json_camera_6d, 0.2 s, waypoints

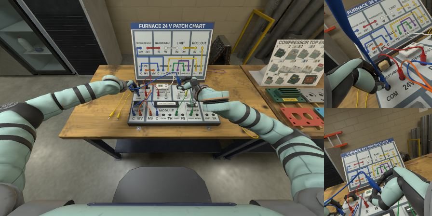R 75 -111 493, -77 -8 64, 49 -70 51, 3, tips 17 26 90, 16 47 92, 6 37 53. L -160 -105 682, 35 48 80, 1 86 -52, 0, tips 12 -30 104, 19 -48 106, 4 -38 102. Base. Head 0 49. Camera 572, 0 -58 -81
{"right": {"position": [0.075, -0.111, 0.493], "rotation": [-0.407, -0.706, -0.579, 0.495, -0.704, 0.510], "gripper": 0.003, "thumb": [0.017, 0.026, 0.090], "index": [0.016, 0.047, 0.092], "middle": [0.006, 0.037, 0.053]}, "left": {"position": [-0.160, -0.105, 0.682], "rotation": [0.935, -0.188, -0.300, 0.007, 0.857, -0.515], "gripper": 0.000, "thumb": [0.012, -0.030, 0.104], "index": [0.019, -0.048, 0.106], "middle": [0.004, -0.038, 0.102]}, "base": [0.000, 0.000, 0.000], "head": [0.000, 0.851]}

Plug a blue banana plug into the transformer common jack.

{"right": {"position": [0.075, -0.111, 0.493], "rotation": [-0.407, -0.707, -0.579, 0.495, -0.703, 0.511], "gripper": 0.000, "thumb": [0.017, 0.034, 0.087], "index": [0.017, 0.040, 0.089], "middle": [0.006, 0.037, 0.053]}, "left": {"position": [-0.160, -0.099, 0.689], "rotation": [0.936, -0.189, -0.298, 0.008, 0.856, -0.517], "gripper": 0.000, "thumb": [0.016, -0.042, 0.100], "index": [0.017, -0.035, 0.101], "middle": [0.004, -0.038, 0.102]}, "base": [0.000, 0.000, 0.000], "head": [0.001, 0.849]}
